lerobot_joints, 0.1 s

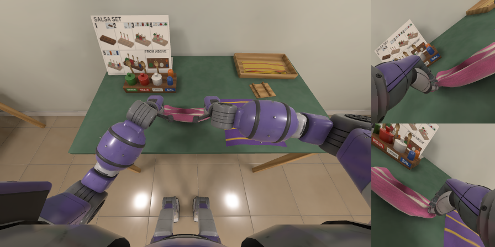R joints 67 43 -86 118 7 -75 85, 458 -99 65, 16 0 -99, 99 0 16, 0, tips 15 38 125, 20 51 126, 7 49 127, -13 47 121. L joints 23 19 -27 118 -5 -74 34, 461 115 66, 17 0 -99, -99 0 -17, 0, tips 15 -37 125, 20 -50 126, 2 -47 126, -13 -47 122. Torso joints 496. Base. Head 0 60. Camera 116 0 552, 50 0 -87, 0 -100 0
{"right_j1.pos": 67.3, "right_j2.pos": 42.9, "right_j3.pos": -85.6, "right_j4.pos": 117.8, "right_j5.pos": 7.0, "right_j6.pos": -75.4, "right_j7.pos": 85.2, "right_grip.pos": 0, "right_thumb_x.pos": 15.4, "right_thumb_y.pos": 38.4, "right_thumb_z.pos": 125.5, "right_index_x.pos": 19.7, "right_index_y.pos": 51.2, "right_index_z.pos": 125.8, "right_middle_x.pos": 7.1, "right_middle_y.pos": 49.3, "right_middle_z.pos": 126.5, "right_ring_x.pos": -12.9, "right_ring_y.pos": 46.6, "right_ring_z.pos": 121.2, "left_j1.pos": 23.1, "left_j2.pos": 19.1, "left_j3.pos": -27.3, "left_j4.pos": 118.0, "left_j5.pos": -4.6, "left_j6.pos": -74.2, "left_j7.pos": 33.9, "left_grip.pos": 0, "left_thumb_x.pos": 14.9, "left_thumb_y.pos": -36.7, "left_thumb_z.pos": 125.2, "left_index_x.pos": 20.4, "left_index_y.pos": -50.4, "left_index_z.pos": 125.6, "left_middle_x.pos": 2.3, "left_middle_y.pos": -46.7, "left_middle_z.pos": 125.5, "left_ring_x.pos": -12.5, "left_ring_y.pos": -46.7, "left_ring_z.pos": 121.8, "t1.pos": 495.8, "forward.pos": 0.0, "left.pos": 0.0, "turn_left.pos": 0.0, "pan.pos": 0.0, "tilt.pos": 60.0}

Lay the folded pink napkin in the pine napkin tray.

{"right_j1.pos": 68.4, "right_j2.pos": 43.1, "right_j3.pos": -84.6, "right_j4.pos": 118.8, "right_j5.pos": 8.8, "right_j6.pos": -76.5, "right_j7.pos": 84.0, "right_grip.pos": 0, "right_thumb_x.pos": 19.1, "right_thumb_y.pos": 72.0, "right_thumb_z.pos": 109.8, "right_index_x.pos": 19.5, "right_index_y.pos": 33.4, "right_index_z.pos": 117.6, "right_middle_x.pos": 5.4, "right_middle_y.pos": 38.5, "right_middle_z.pos": 120.7, "right_ring_x.pos": -12.9, "right_ring_y.pos": 46.5, "right_ring_z.pos": 121.2, "left_j1.pos": 24.2, "left_j2.pos": 19.0, "left_j3.pos": -26.9, "left_j4.pos": 119.3, "left_j5.pos": -4.0, "left_j6.pos": -76.0, "left_j7.pos": 33.3, "left_grip.pos": 0, "left_thumb_x.pos": 18.3, "left_thumb_y.pos": -68.2, "left_thumb_z.pos": 111.1, "left_index_x.pos": 19.2, "left_index_y.pos": -32.2, "left_index_z.pos": 117.7, "left_middle_x.pos": 4.7, "left_middle_y.pos": -38.5, "left_middle_z.pos": 120.7, "left_ring_x.pos": -12.5, "left_ring_y.pos": -46.7, "left_ring_z.pos": 121.9, "t1.pos": 495.8, "forward.pos": 0.0, "left.pos": -0.1, "turn_left.pos": 0.0, "pan.pos": 0.0, "tilt.pos": 60.0}
